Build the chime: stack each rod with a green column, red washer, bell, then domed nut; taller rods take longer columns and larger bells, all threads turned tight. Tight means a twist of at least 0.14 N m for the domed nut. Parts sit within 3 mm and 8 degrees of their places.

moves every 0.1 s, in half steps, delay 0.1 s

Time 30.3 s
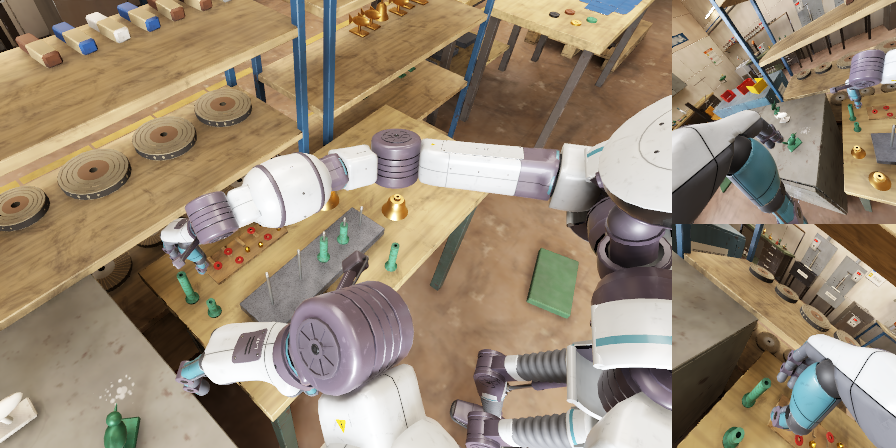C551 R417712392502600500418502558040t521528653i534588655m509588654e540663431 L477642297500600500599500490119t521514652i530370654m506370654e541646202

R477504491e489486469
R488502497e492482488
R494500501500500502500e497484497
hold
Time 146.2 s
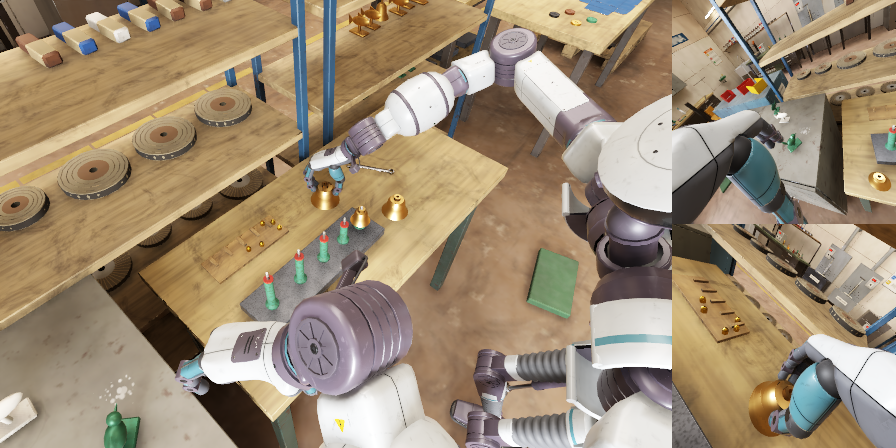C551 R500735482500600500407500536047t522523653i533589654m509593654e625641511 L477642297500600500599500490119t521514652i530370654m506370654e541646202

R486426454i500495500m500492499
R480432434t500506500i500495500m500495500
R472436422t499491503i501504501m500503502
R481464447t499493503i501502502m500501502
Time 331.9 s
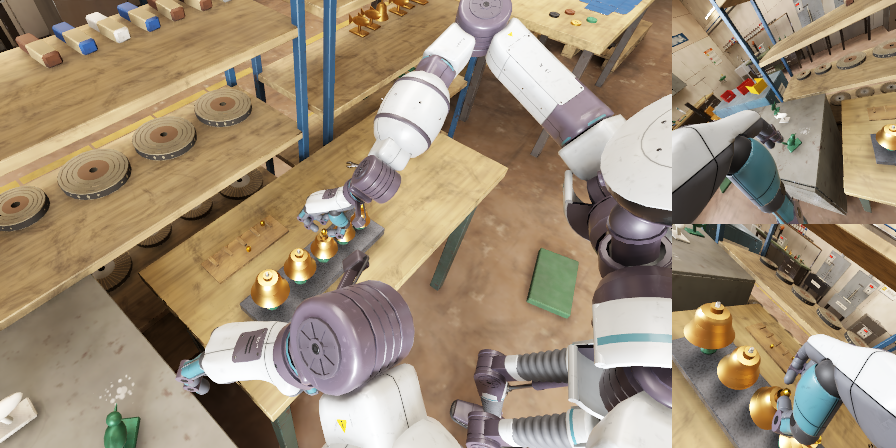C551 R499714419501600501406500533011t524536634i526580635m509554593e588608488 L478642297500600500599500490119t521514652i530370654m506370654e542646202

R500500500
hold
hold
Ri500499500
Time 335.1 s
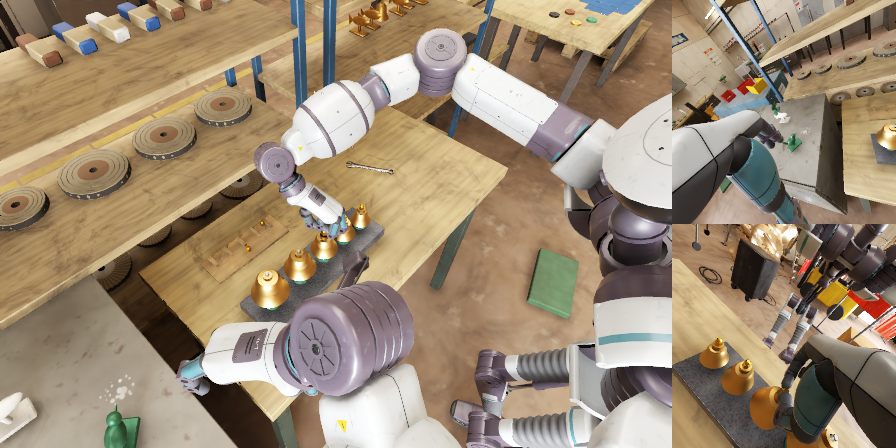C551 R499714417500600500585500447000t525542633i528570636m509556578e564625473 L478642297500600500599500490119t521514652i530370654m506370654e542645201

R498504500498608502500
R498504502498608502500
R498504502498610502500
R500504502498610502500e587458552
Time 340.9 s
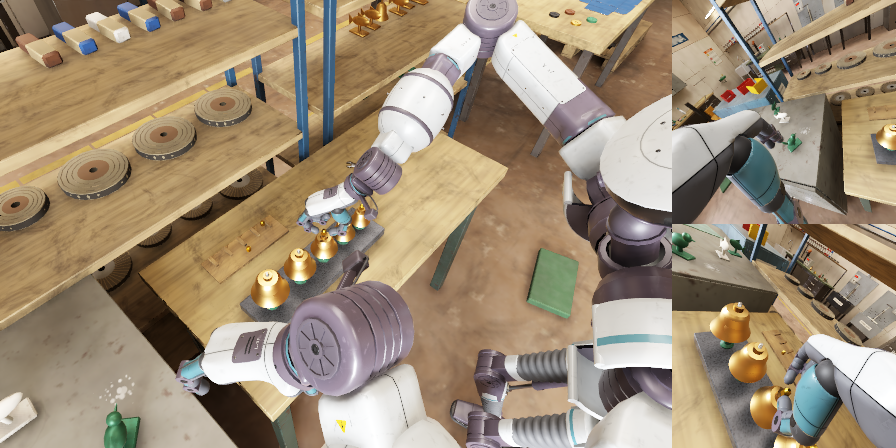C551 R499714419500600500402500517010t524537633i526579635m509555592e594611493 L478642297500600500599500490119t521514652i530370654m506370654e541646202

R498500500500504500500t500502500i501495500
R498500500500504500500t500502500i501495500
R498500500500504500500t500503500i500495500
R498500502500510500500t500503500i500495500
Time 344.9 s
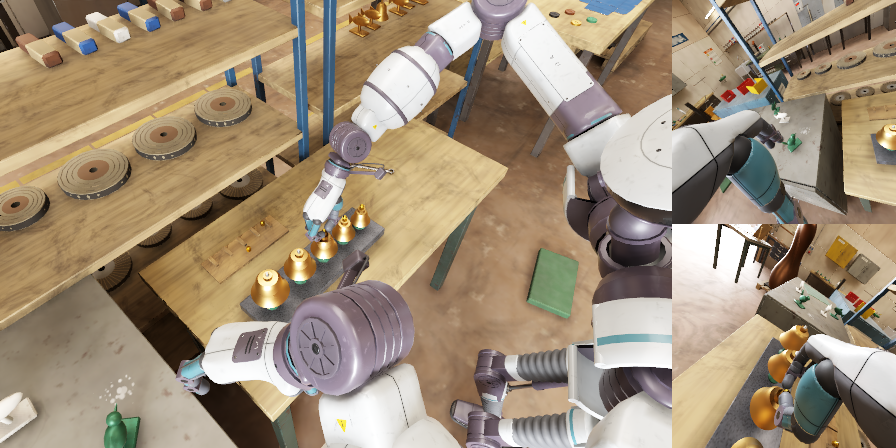C551 R498714418499600499432499427000t524542633i527570636m509555579e595598488 L478642297500600500599500490119t521514652i530370654m506370654e541646202

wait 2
R500502500t501505498i501494496
R500504500500498500500t500501500i500499500
R500504500500494500500t500499500i500501500
R502504500500490500500
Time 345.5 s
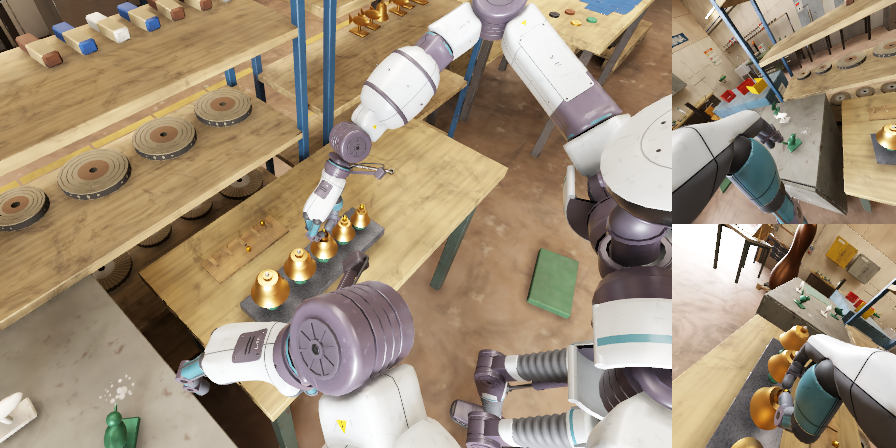C551 R498714418499600499432499427000t524542633i527570636m509555579e595599488 L478642297500600500599500490119t521514652i530370654m506370654e541646202

R500504500502472500500t500498500i500502500
R498502502500452502500t500498500
R500502502498430500500t500495500i499504500
R500500502498414500500t501492500i499509499m500499506
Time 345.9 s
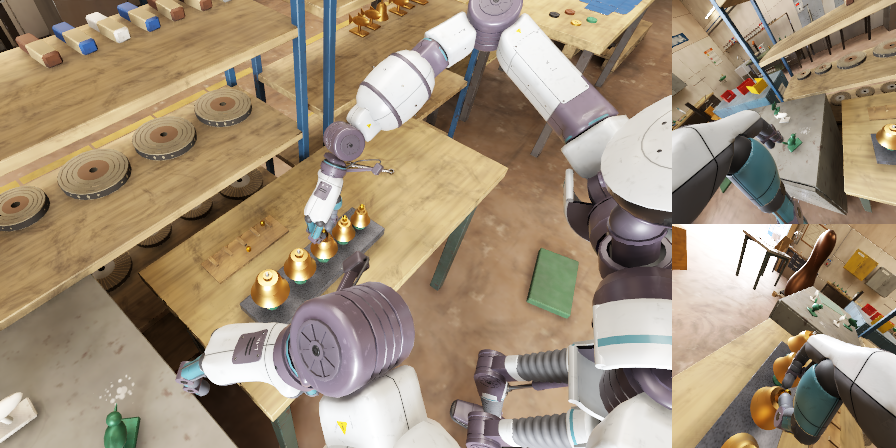C551 R498714418499600500448500415003t523540633i527572636m509555579e595610493 L478642297500600500599500490119t521514652i530370654m506370654e541646202

R498500500500402500500t501495500m500498509
R498500498500394498500t500499500m500498509
R499500496500390498500t500502500m500501508e411532441
R499500496500388498500
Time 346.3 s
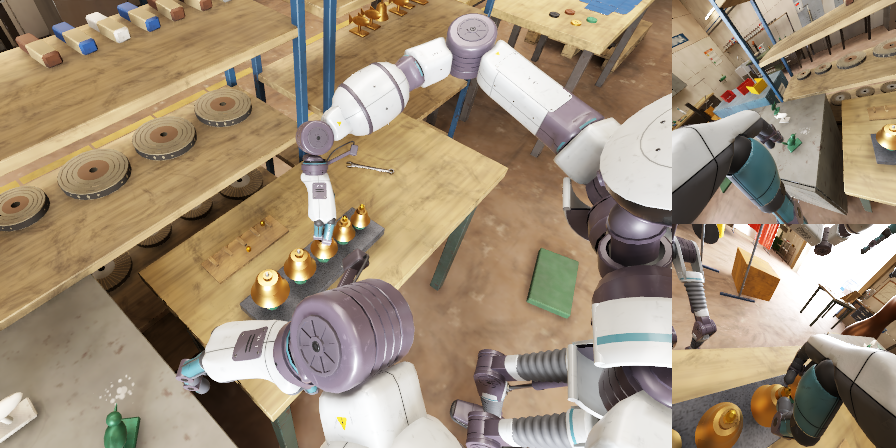C551 R498715419498600499513500401012t524534633i526580635m509553587e585626492 L478642297500600500599500490119t521514652i530370654m506370654e541646202

R501500496502388498500m499501504
R500498498503390497500
R500500498505390497500e427492422
R500500498504390499500
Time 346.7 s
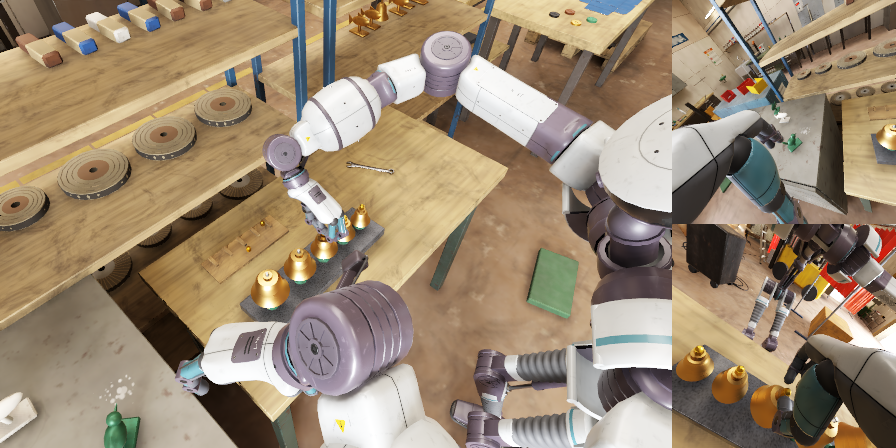C551 R499715418499600498581499441011t524536633i526581635m508554593e568630478 L477642297500600500599500490119t521514652i530370654m506370654e541646202

R500498498504390501500
R500498498504390501500e465466447
R500498498504388501500e475438449
R502498500504388501500e488436462
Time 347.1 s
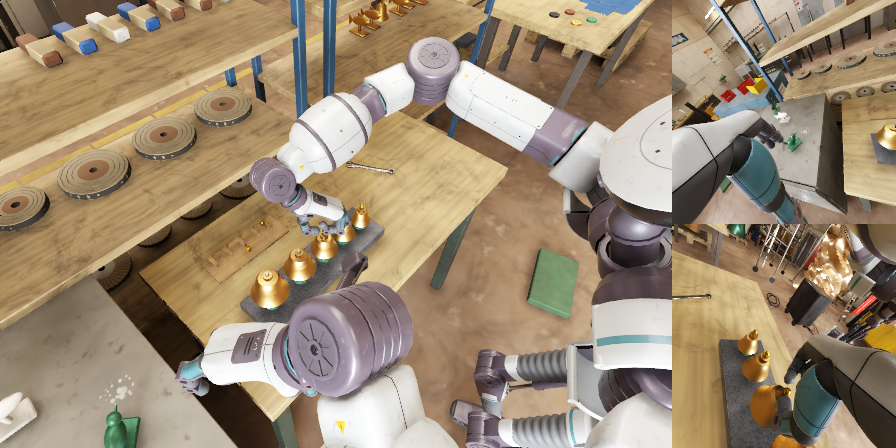C551 R499715418500600497599501517011t524536633i526581635m508554593e559627467 L477642297500600500599500490119t521514652i530370654m506370654e541646202

R504500501504390501500
R502498502504390501500e511460498
R500498502502390502500
R500498502502390502500e534456524
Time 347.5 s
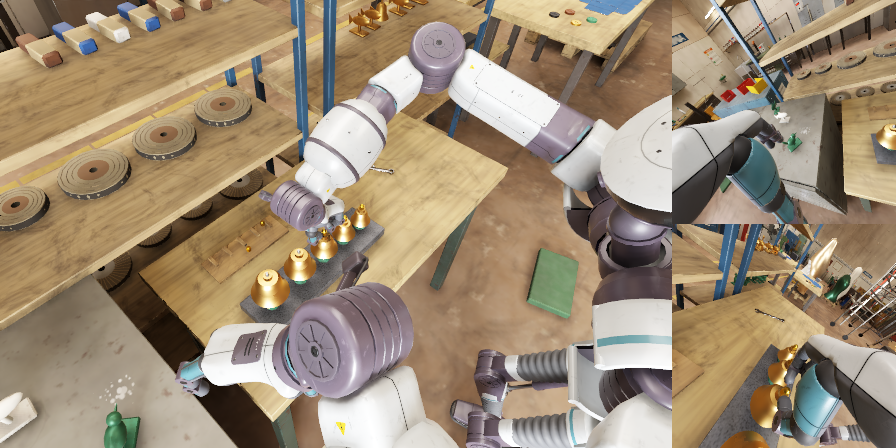C551 R499715418501600499556501583011t524536633i526581635m508554593e559616463 L477642297500600500599500490119t521514652i530370654m506370654e541646202

R500498502502390502500e544474543
R500496500502388502500
R500498500500388502500
R500498502497390503500e580484573
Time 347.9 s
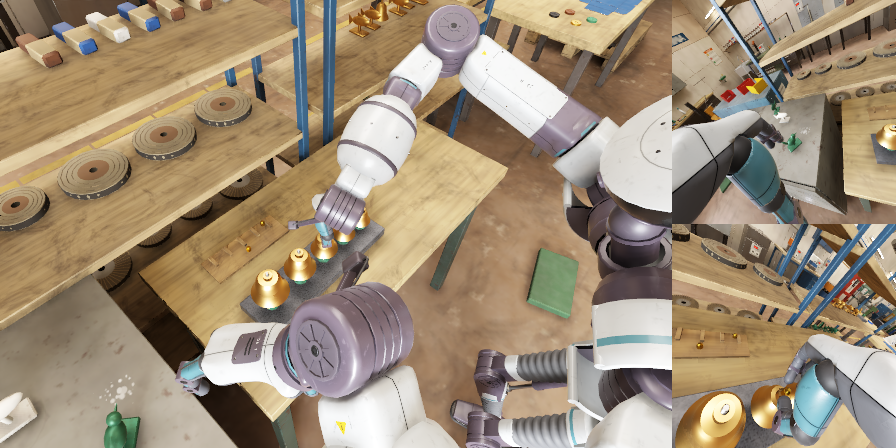C551 R499715418502600500479500598011t524536633i526581635m508554593e568611471 L477642297500600500599500490119t521514652i530370654m506370654e541646202

R500500502497390503500
R502498500497390503500e595502579
R502498500498402502500
R500498500497422503500e575520560
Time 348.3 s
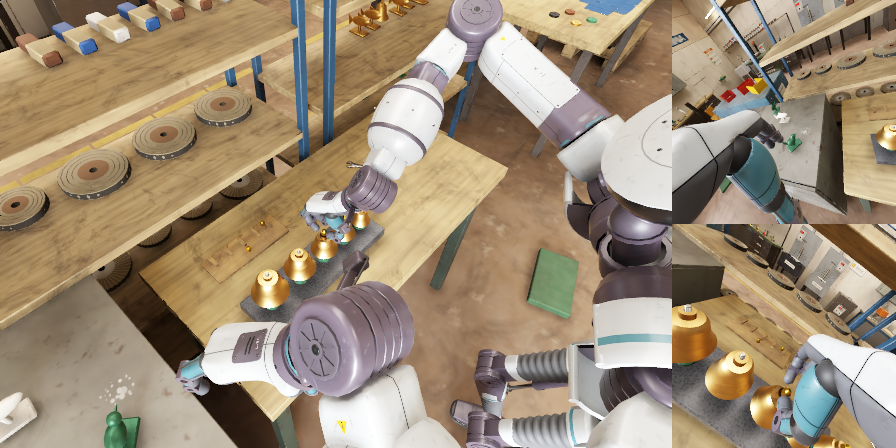C551 R499715419501600501415501553011t524536633i526581635m508554593e584609486 L478642297500600500599500490119t521514652i530370654m506370654e542645202

R498498500495452503500
R500500500496480501500
hold
hold
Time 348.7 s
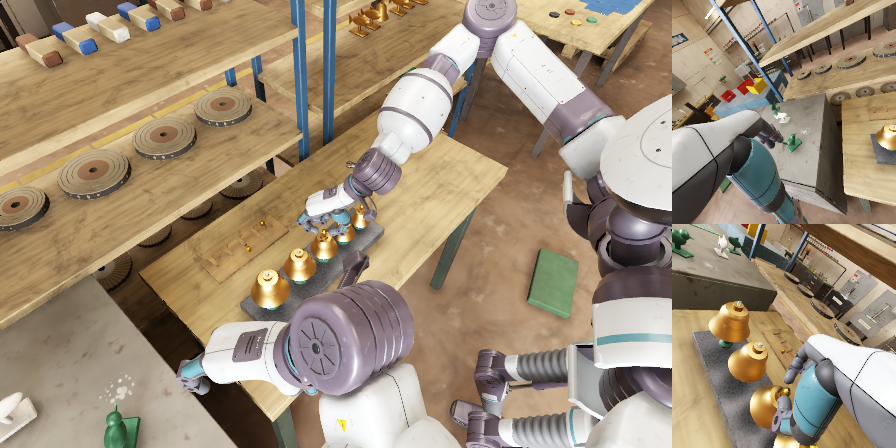C551 R499715419500600500402500518011t524536633i526581635m508554593e594611493 L478642297500600500599500490119t521514652i530370654m506370654e541646202

hold
Rt500503500i500496500
R500500502500502500500t500504500i500495500
hold
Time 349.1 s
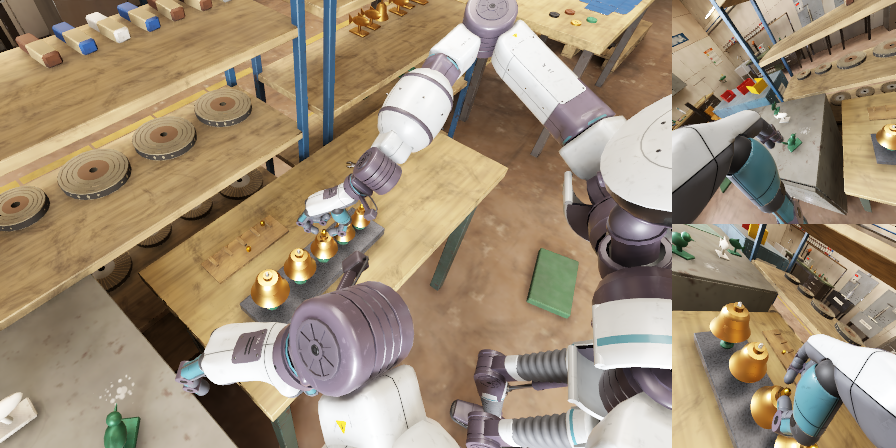C551 R499715419500600500402500517010t524537633i526580635m508554593e594611493 L477642297500600500599500490119t521514652i530370654m506370654e541646202

R498500500500502500500i501495500
R498500500500504500500t500502500i501495500
R498500500500506500500t500502500i501495500
R500500500500512500500t500503500i500495500
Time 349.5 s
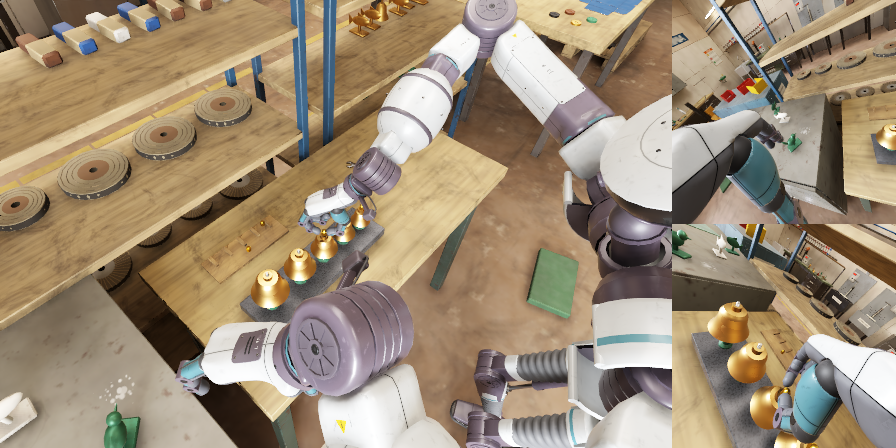C551 R498715419500600500402500519003t524540633i527574635m508554593e594611493 L477642297500600500599500490119t521514652i530370654m506370654e541646202

R500500500500518500500t500504500i500495500
R500500498500534500500t500500499i500499500
R500500500500554500500t501503498i501497497m500500498
R502502500500578500500t501506496i501493495m501499496e435494451
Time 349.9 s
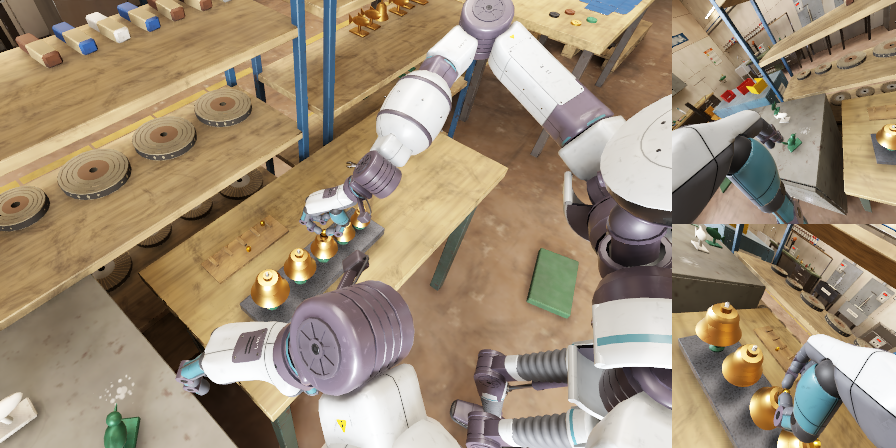C551 R498714419500600499406500534000t524542634i527571636m508554593e591612491 L478642297500600500599500490119t521514652i530370654m506370654e541646202

R502502498502596498500t501508497i501491495
R500500498502606498500m500500496
R500502498503608497500i502491495m500500496e414512425
R502502498503608497500t501508497m500500496
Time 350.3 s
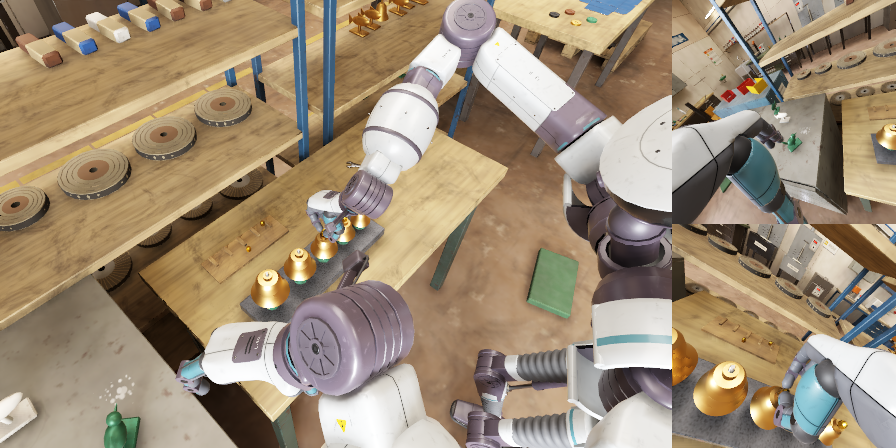C551 R499714419500600498446501584000t524543632i527571636m509553589e576612481 L477642297500600500599500490119t521514652i530370654m506370654e541646202

R502502498503610497500m500500496
R503504497503610497500e441514435
R501504496503608497500m500500496e452500440
R501504496502608498500e465510457
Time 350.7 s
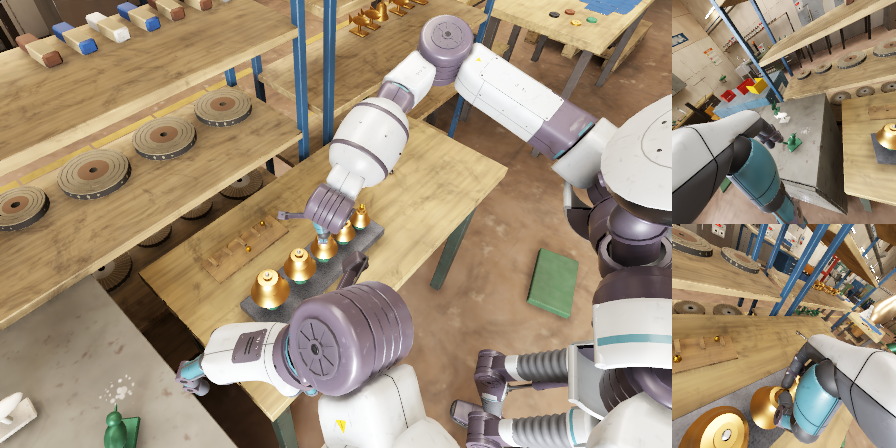C551 R499714418500600498522502597000t525543632i528571635m509554584e563616468 L477642297500600500599500490119t521514652i530370654m506370654e541645202

R500504498500610498500
R500504498500610498500m500501498
R500504498500608498500e496532507
R500504498500608498500
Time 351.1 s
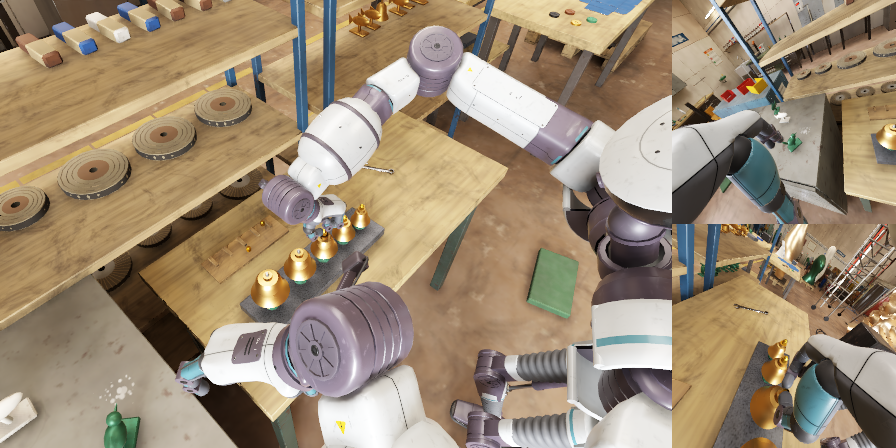C551 R499714418499600499585501552000t525543632i528570635m509554580e558621464 L477642297500600500599500490119t521514652i530370654m506370654e541646202

R500504498498610498500m500502499
R498504498498610500500e533520546
R498504500498610500500e546522560
R500504500498610500500
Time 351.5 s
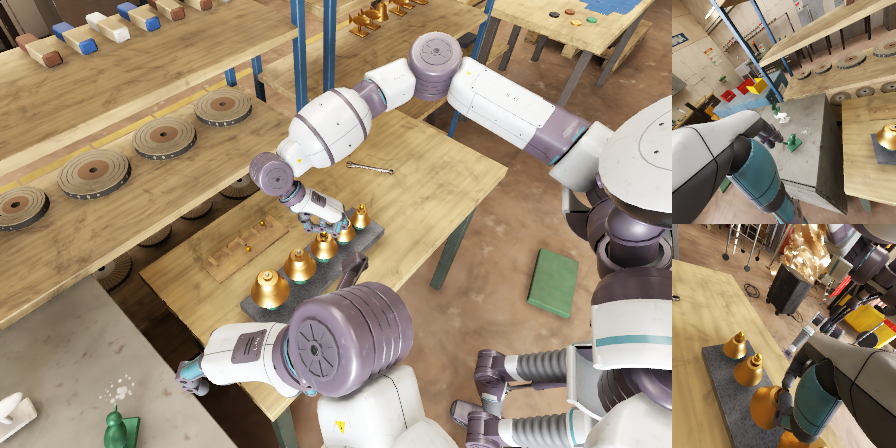C551 R499714417500600500597500476000t525542632i528570635m509556579e562625470 L477642297500600500599500490119t521514652i530370654m506370654e541646202

R500504500498610500500
R500504500498610502500
R500504500497610503500
R500502502495610503500e586476564
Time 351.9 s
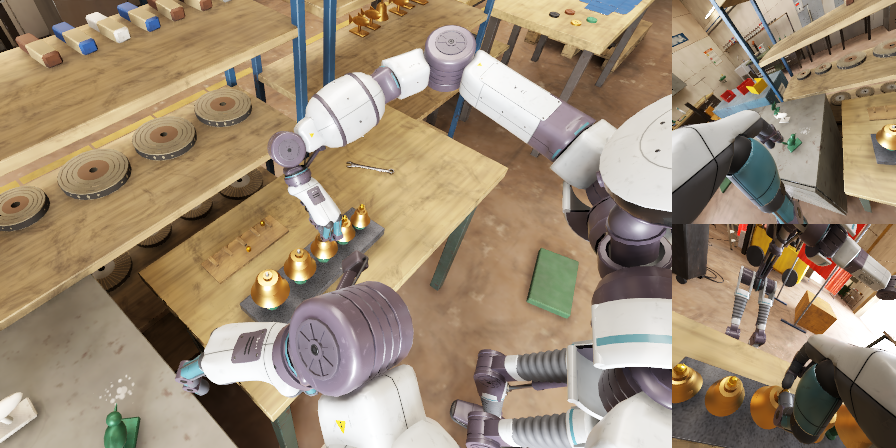C551 R498715418500600501551501414001t524542632i528570635m509556579e575627483 L477642297500600500599500490119t521514652i530370654m506370654e541646202

R500504502496610501500
R500504500498604502500
R500502500497598503500
R500502500497584503500e535406489
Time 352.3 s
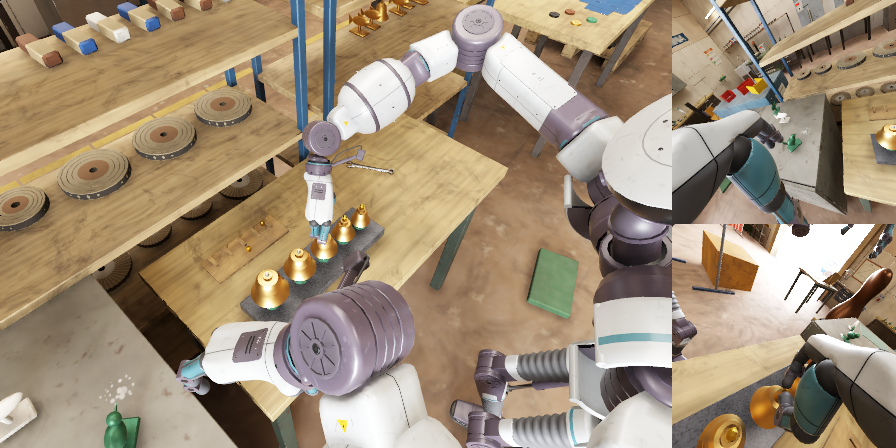C551 R498715418501600501475501403001t524542632i528570635m509556579e591618493 L478642297500600500599500490119t521514652i530370654m506370654e542645202

R502504498497566503500
R502502498500542502500
hold
hold
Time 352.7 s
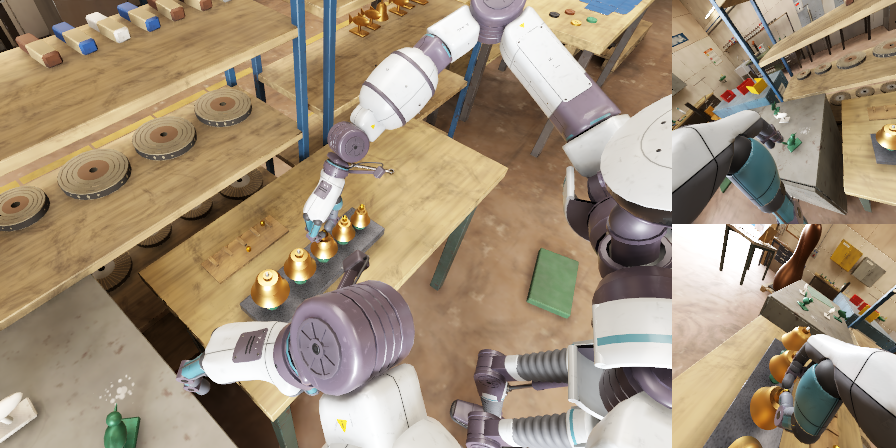C551 R498714418500600499433499426001t523542633i528570635m509556579e595600489 L478642297500600500599500490119t521514652i530370654m506370654e541646202

hold
R500504500
R500500500500500500500
hold
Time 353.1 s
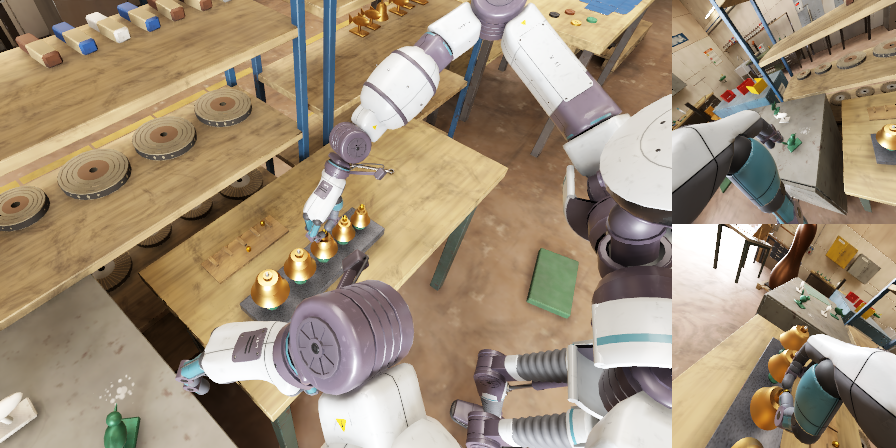C551 R498714418499600499432499427001t523542633i528570635m509556579e595598488 L478642297500600500599500490119t521514652i530370654m506370654e541646202

hold
hold
R500502500t502505498i501495497
R500504500500498502500t500501500i500499500
R502504500500496500500t500499500i500501500
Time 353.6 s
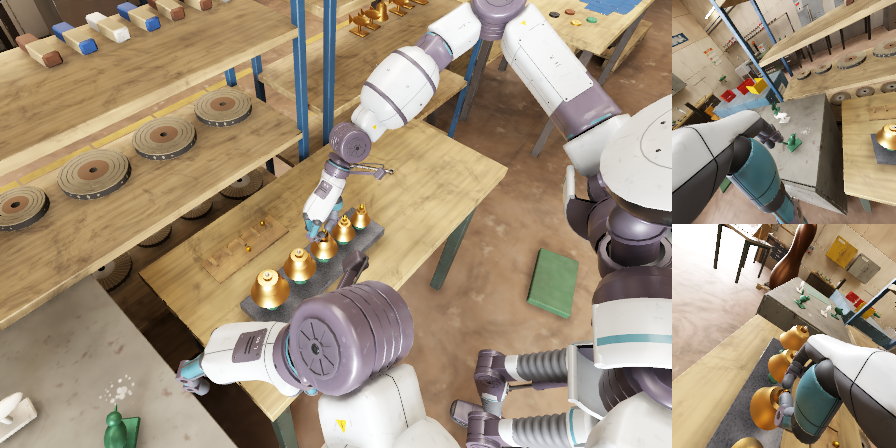C551 R498714418500600499432499427001t523542633i528570635m509556579e595599488 L477642297500600500599500490119t521514652i530370654m506370654e541646202

R502504500500490500500
R500502500502472500500t500498500i500501500
R498500502500452500500t500498500i500502500
R500502502500430500500t500495500i499504500
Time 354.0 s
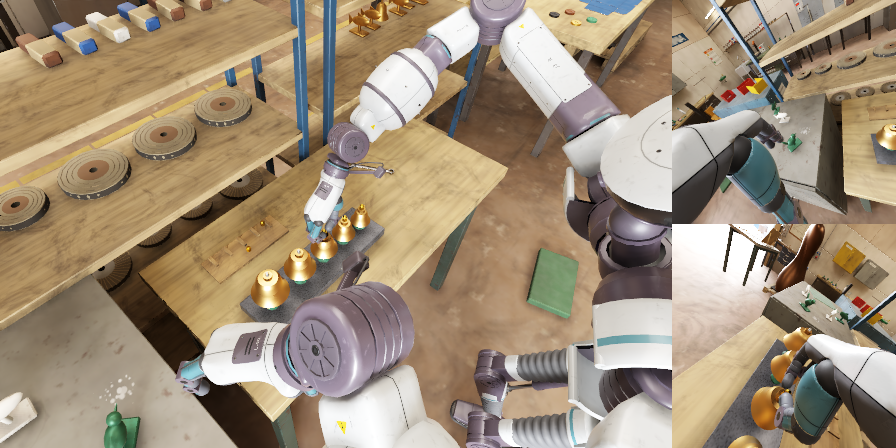C551 R498714418499600500439500421002t523541633i528571635m509556579e595604491 L478642297500600500599500490119t521514652i530370654m506370654e541646202

R500502502498414500500t501494500i499509500m500499506
R498500500498402500500t501496500m500500507
R498500498500394498500t501499500i499505500m500500507
R499500496500390498500m500500507e411534441
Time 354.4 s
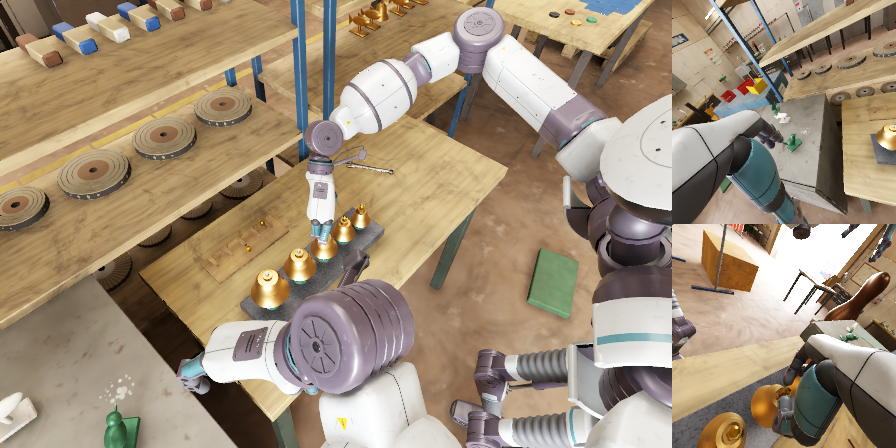C551 R498715419499600499494499400011t524535633i527579635m509555583e589624494 L478642297500600500599500490119t521514652i530370654m506370654e541646202

R499500496500388498500m500499506
R499500496502388498500m500499505
R500502498505390497500m500499503e421500423
R500500498505390497500
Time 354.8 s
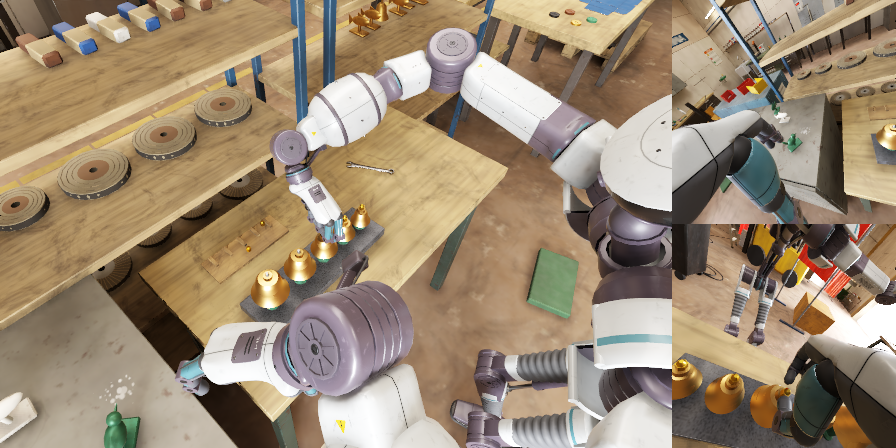C551 R498715418498600498568500426011t524536633i526580635m509555591e572630482 L477642297500600500599500490119t521514652i530370654m506370654e541646202

R500498498504390499500
R500498498504388499500e454482440
R500498498504388499500e465460445
R502498498504390501500e476438452
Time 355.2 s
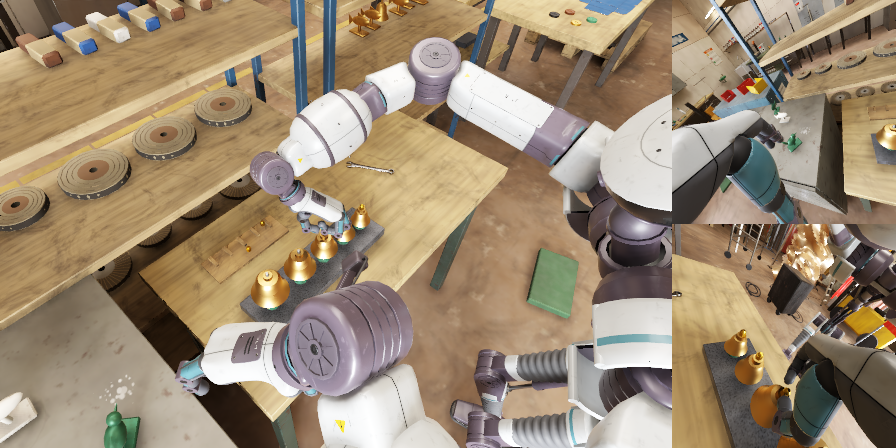C551 R499715418500600498600500497011t524536633i526580635m509554593e561628469 L477642297500600500599500490119t521514652i530370654m506370654e541646202

R502498500504390501500e489438465
R502498500504390501500
R502500502502390500500e513456499
R500500502502390502500
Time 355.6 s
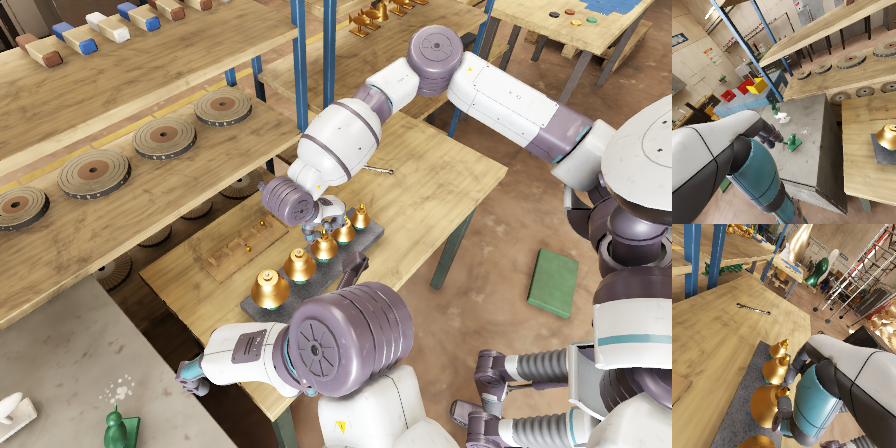C551 R499715418501600498571501570011t524536633i526580635m509554593e558618463 L477642297500600500599500490119t521514652i530370654m506370654e542645202

R500498502502388502500
R500496502502388502500
R502498502502390502500e555484557
R502500500500390502500
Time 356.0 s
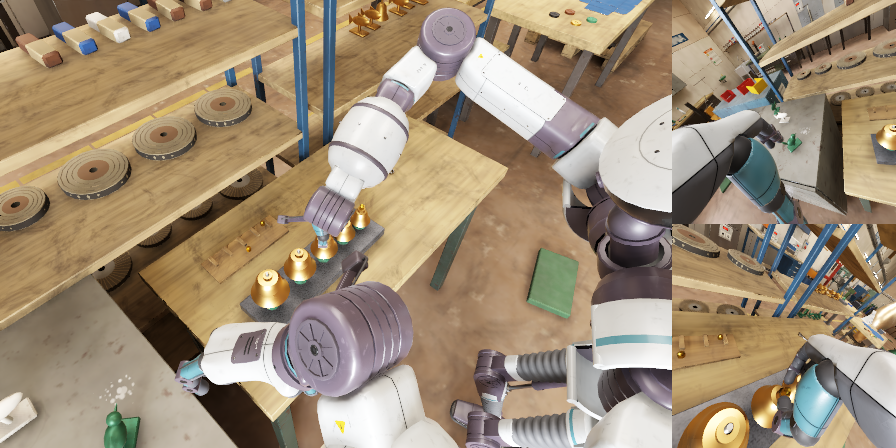C551 R499715418501600500499501600011t524536633i526580635m509554593e565611468 L477642297500600500599500490119t521514652i530370654m506370654e541646202

R500498500497390503500e580484573
R500498500497390503500
R500498500498390502500
R500498500498402502500
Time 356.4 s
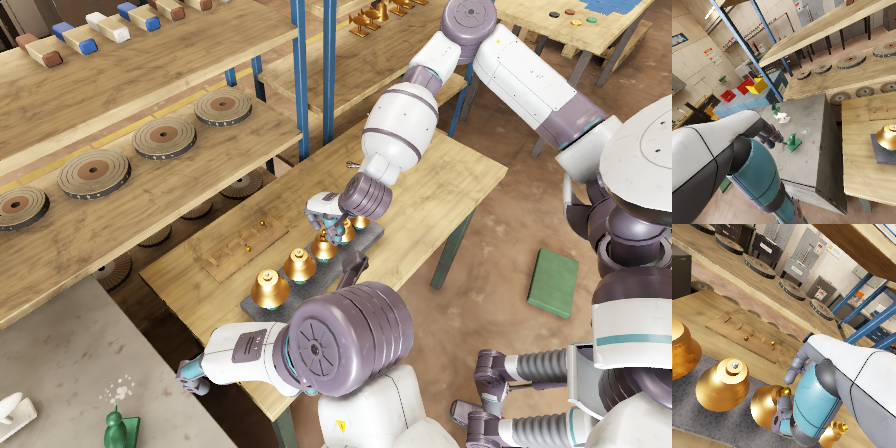C551 R499715418501600501428501569011t524536633i526580635m509554593e579608482 L477642297500600500599500490119t521514652i530370654m506370654e541646202

R502498502497422503500
R500498500495452503500
R500500500495480503500
R498500500498494502500
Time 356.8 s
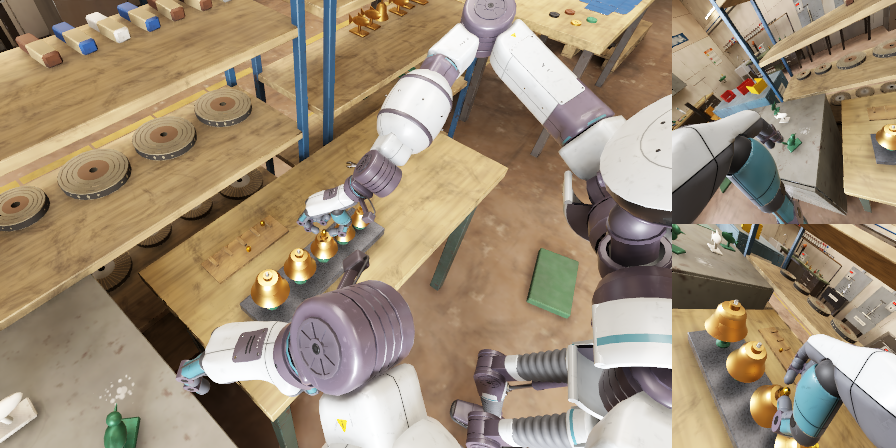C551 R499715419500600501402500520011t524536633i526580635m509554593e593610492 L478642297500600500599500490119t521514652i530370654m506370654e541646202

hold
hold
R502500500i500499500
R502500500500502500500t500504500i500496500
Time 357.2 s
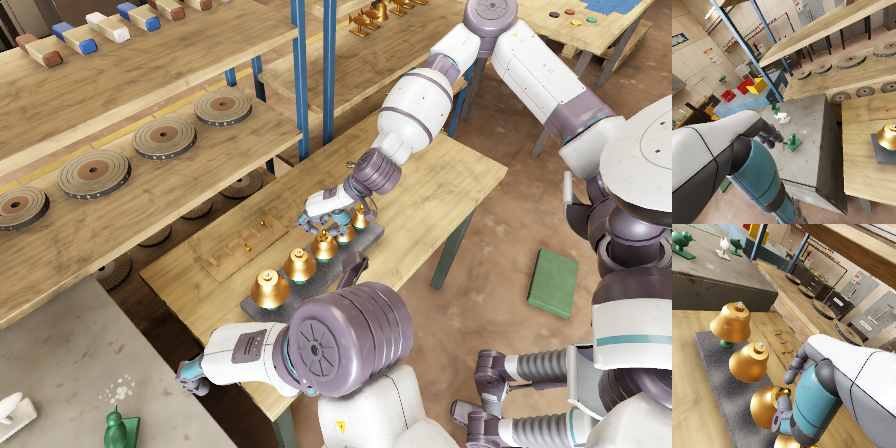C551 R498715419500600500401500517011t524536633i526580635m509554593e594611493 L477642297500600500599500490119t521514652i530370654m506370654e541646202

R500500500i501495500
R498500500500504500500i501495500
Rt500502501i501495500
R498500500500504500500t500502500i500495500
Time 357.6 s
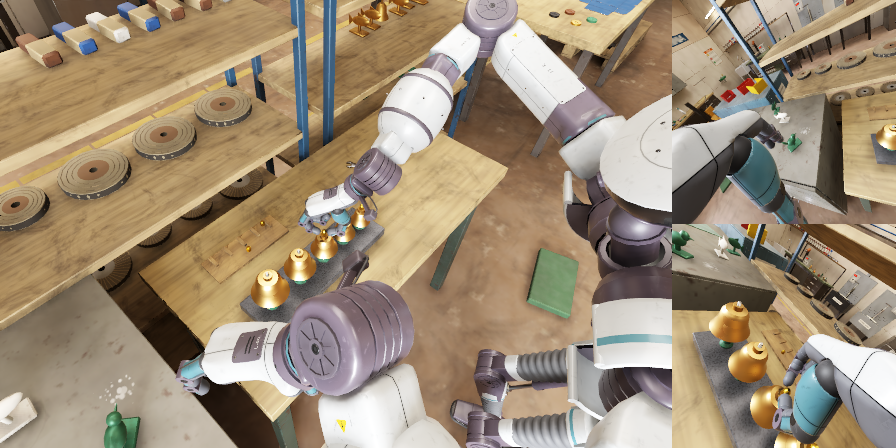C551 R499715419500600500402500519005t524539633i527575635m509554593e594611493 L477642297500600500599500490119t521514652i530370654m506370654e541646202

R498500500500504500500t500503500i500495500
R500500500500510500500t500504500i500495500
R500500500500518500500t500504500i500500499
R500502500500536500500t500501499i500497498
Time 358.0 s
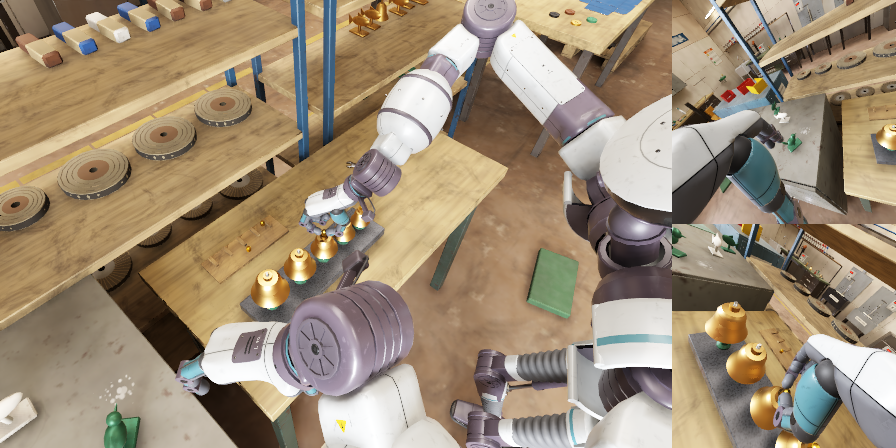C551 R498715419500600500403500523000t524542633i527571636m509554593e593611492 L477642297500600500599500490119t521514652i530370654m506370654e541646202

R500502500500554500500t501504497i501494496m500500497
R500502500500576498500t501508496i502491496m500499496
R502502500500594498500e420500437
R502502498502604498500i502490496m500500496
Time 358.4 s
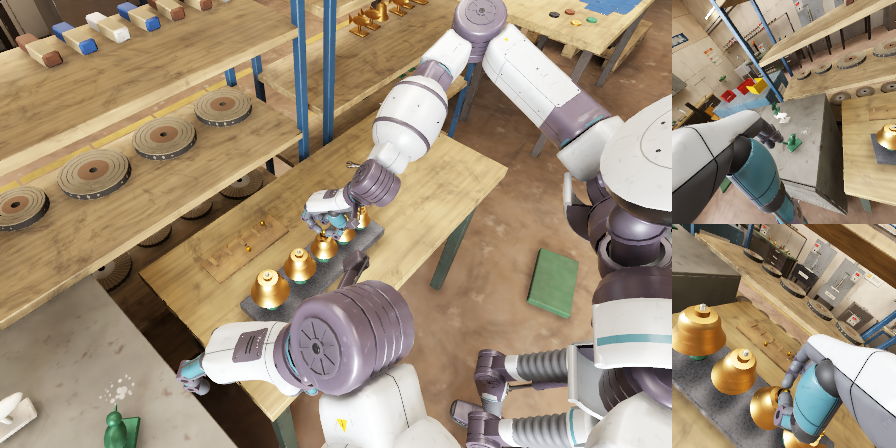C551 R499715419500600499418501557000t524542632i527571635m509554590e585612487 L478642297500600500599500490119t521514652i530370654m506370654e541646202

R502502498502606498500m500500496e416510426
R502504498502608498500i501490495m500500496
R501504496503608497500m500500496
R501504496503606497500e443520442
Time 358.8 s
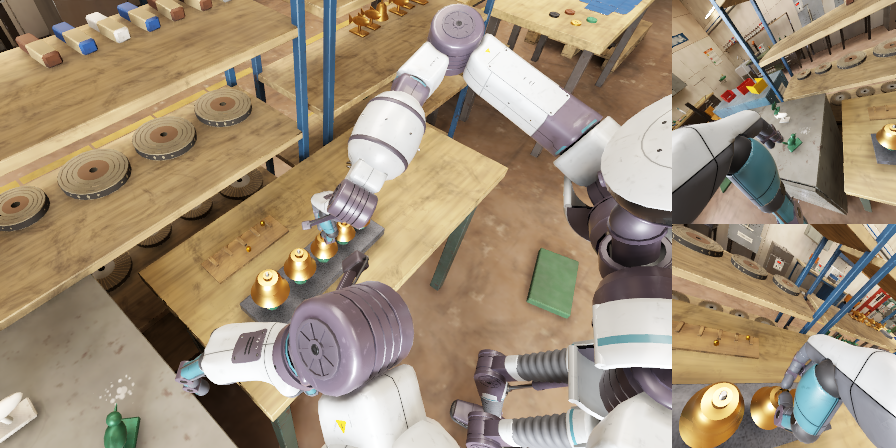C551 R499715419499600498481501598000t524542633i527570636m509554585e569614474 L477642297500600500599500490119t521514652i530370654m506370654e541645202

R503504497503606497500m500500496e452500440
R503504497503608497500e463508455
R501504496500608498500m500501497
R501504496500606498500e485534495
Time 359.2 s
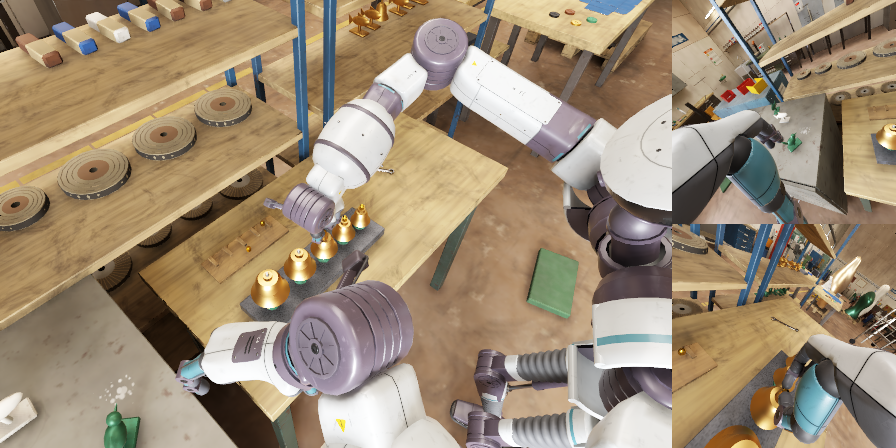C551 R499715418500600500556500583000t524542633i527570636m509554581e560617464 L477642297500600500599500490119t521514652i530370654m506370654e541646202

R500504498498606498500
R498504498498606498500e506528518
R498504498500608500500m500501499
R498504498500608500500
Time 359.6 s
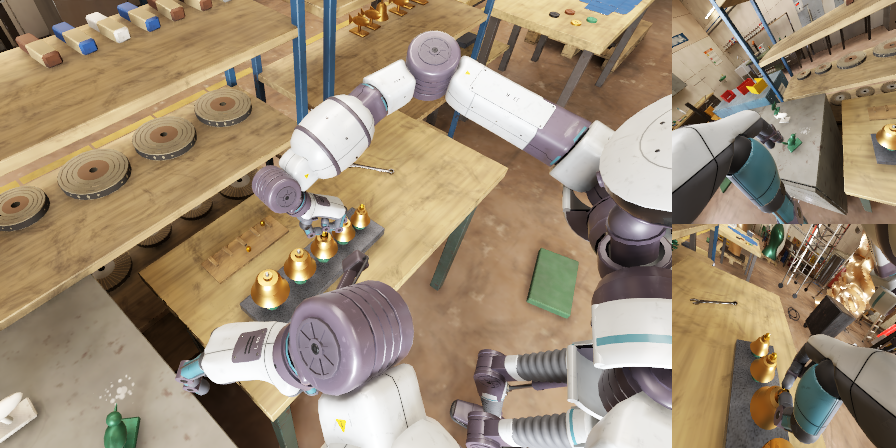C551 R499715418500600499598500520000t524542633i527570636m509555579e559623465 L477642297500600500599500490119t521514652i530370654m506370654e541646202

R498504498498606500500
R498504500496594499500
R498504500498576500500
R500504500498548500500
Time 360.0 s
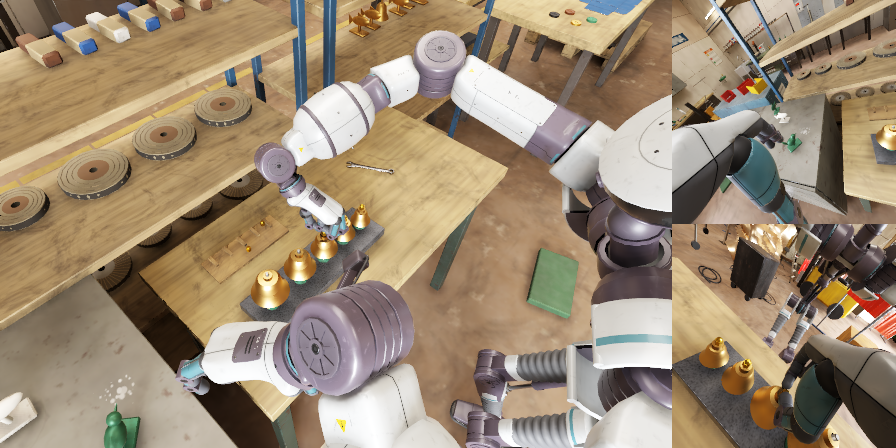C551 R499715417500600500586500449000t524542633i527570636m509556579e566627475 L478642297500600500599500490119t521514652i530370654m506370654e541646202

hold
R500504500498506502500
hold
hold
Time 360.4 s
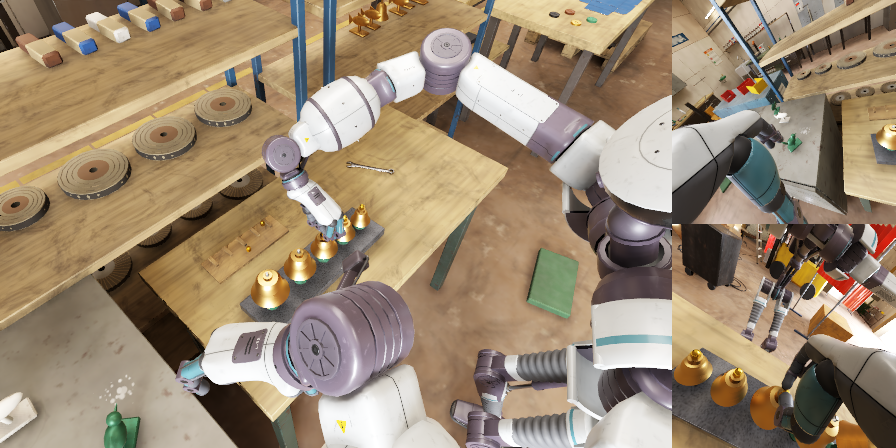C551 R499715417500600500573500431000t524542633i527570636m509556579e569628479 L477642297500600500599500490119t521514652i530370654m506370654e541646202

R500500500500500500500
hold
hold
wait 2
R500502500500498500500t501504498i501495497
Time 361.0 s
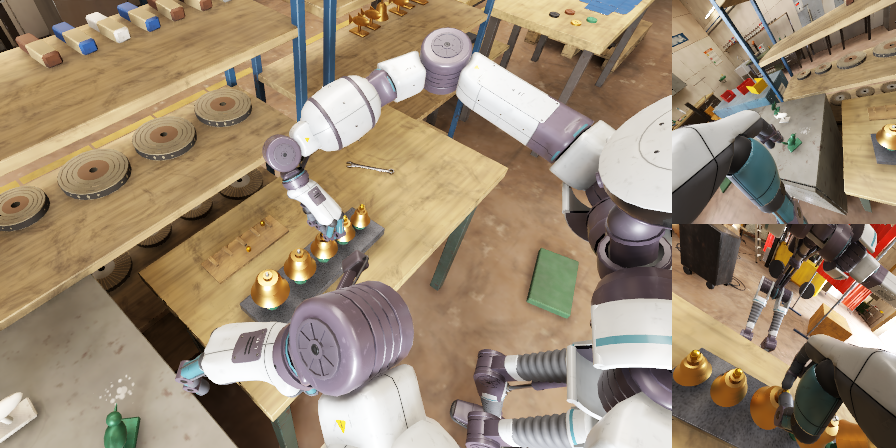C551 R499715417500600500572500431000t524542633i527570636m509556579e570627479 L477642297500600500599500490119t521514652i530370654m506370654e541646202

R500504500498496500500t501500500i500499500
R500504502498494500500t500499500i500501500
R500504502500490500500
R498504502500472500500t500498500i500502500
